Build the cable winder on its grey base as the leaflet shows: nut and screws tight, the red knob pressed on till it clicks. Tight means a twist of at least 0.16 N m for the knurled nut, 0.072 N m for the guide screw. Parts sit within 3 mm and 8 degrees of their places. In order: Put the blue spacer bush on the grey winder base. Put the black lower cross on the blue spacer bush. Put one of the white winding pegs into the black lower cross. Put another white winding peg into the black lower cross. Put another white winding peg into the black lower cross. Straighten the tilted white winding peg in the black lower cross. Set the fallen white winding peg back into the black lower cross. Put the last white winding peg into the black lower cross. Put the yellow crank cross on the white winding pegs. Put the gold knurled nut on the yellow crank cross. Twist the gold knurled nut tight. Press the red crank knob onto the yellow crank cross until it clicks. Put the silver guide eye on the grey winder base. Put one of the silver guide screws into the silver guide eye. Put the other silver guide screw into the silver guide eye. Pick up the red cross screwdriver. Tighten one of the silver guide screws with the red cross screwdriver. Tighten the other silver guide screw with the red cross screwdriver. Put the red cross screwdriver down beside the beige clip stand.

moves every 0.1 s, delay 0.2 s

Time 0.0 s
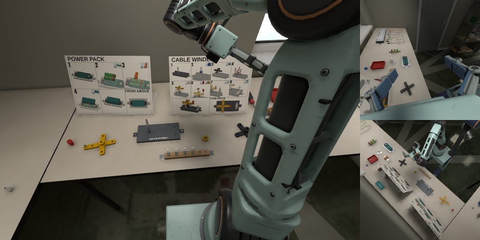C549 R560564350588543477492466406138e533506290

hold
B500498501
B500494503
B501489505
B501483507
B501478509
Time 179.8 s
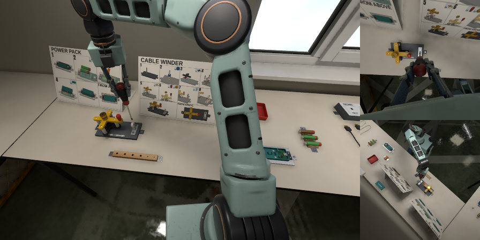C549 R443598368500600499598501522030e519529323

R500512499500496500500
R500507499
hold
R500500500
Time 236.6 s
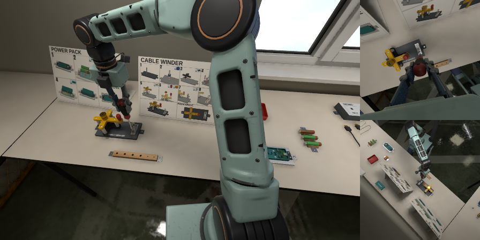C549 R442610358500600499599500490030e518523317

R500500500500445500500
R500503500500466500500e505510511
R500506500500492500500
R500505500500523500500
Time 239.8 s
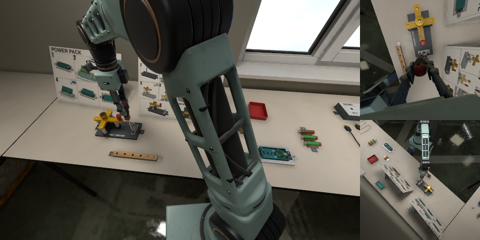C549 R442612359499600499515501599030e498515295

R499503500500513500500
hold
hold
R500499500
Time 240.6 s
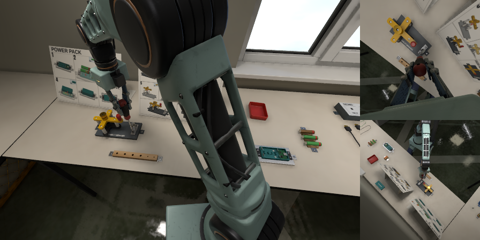C549 R443611359500600499558501582030e496515293

R500499500500442501500
R500499500501442501500
R500500500501441501500
R501500500500440500500
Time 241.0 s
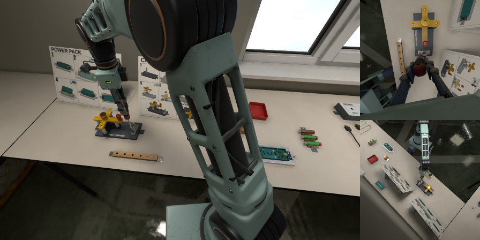C549 R442610358499600499477501597030e499515296

R501500500500440500500
R500500500500442500500
R500500500500441500500
R500500500500441500500
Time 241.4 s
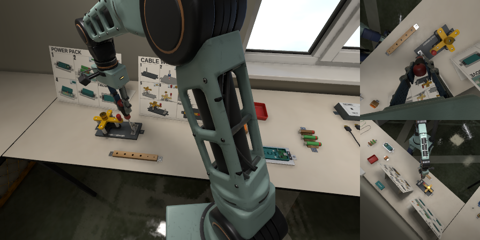C549 R443610359499600499409500542030e502515299

R500500500500442501500
R500500500500441501500
R500499500500440500500e511504511
R500499500500441500500
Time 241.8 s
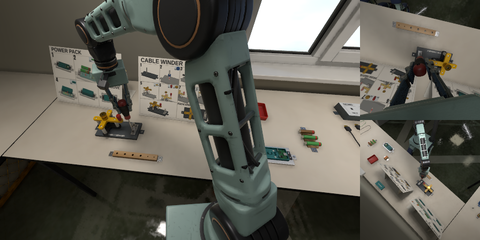C549 R443611359499600499410499456030e506516302

R500500501500441500500
R500500500500442501500
R500500500500442501500
R500500500500441500500
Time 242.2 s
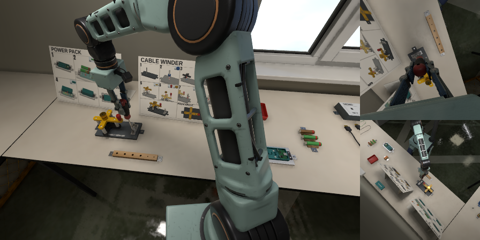C549 R442610359500600499479499402030e510518307

R499500500500440500500
R499500500500441501500
R500500500500442501500
R500500500501441501500
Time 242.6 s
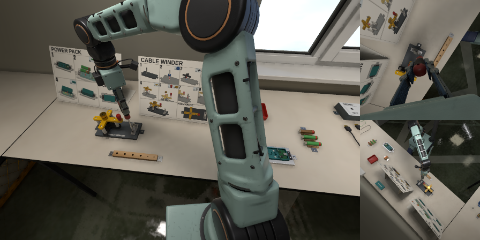C549 R442610359500600499563499423030e513520311

R500500500501440500500e511510515
R500500500500441500500
R500500500499441500500
R500500499500441500500
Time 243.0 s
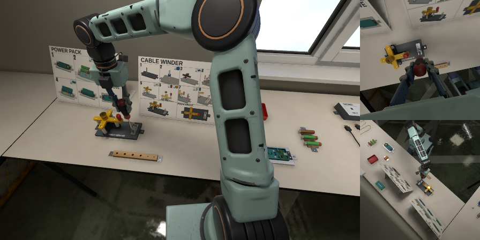C549 R442610358500600500600500501030e518523316

R500500500500445501500
R500504500500466501500
R500507500500493500500
R500505499500523500500
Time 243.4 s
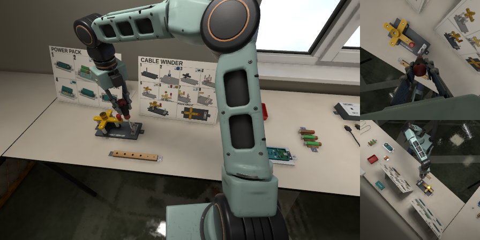C549 R442610358500600499567501574030e521528322

R500503500500547500500
R499503500500558499500
R499503500500559499500
R500503500500560500500
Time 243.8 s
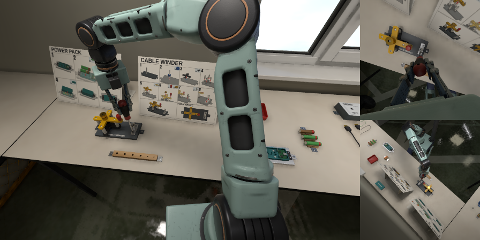C549 R442611359499600499592501539030e520526321

R500503500500560500500
R499503500500559500500
R499503500500560499500
R500503500500561500500e492494490
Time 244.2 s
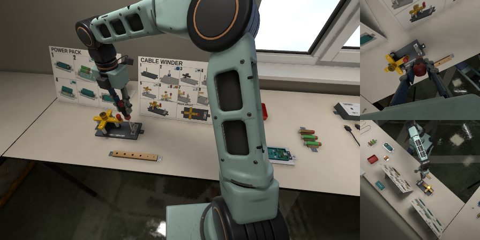C549 R442611359500600499588500453030e516522315

R500503500500560500500
R500503500500561500500
R499503501500560499500
R499503500500560499500
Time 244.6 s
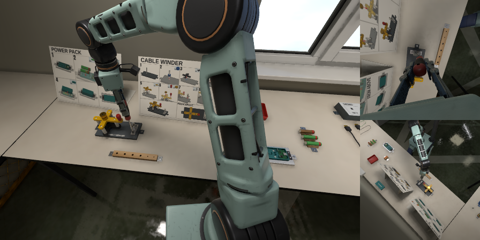C549 R443612359499600499518499402030e512519310

R500503500501561500500
R500503500501560500500
R500503501500560500500
R500503501500561499500
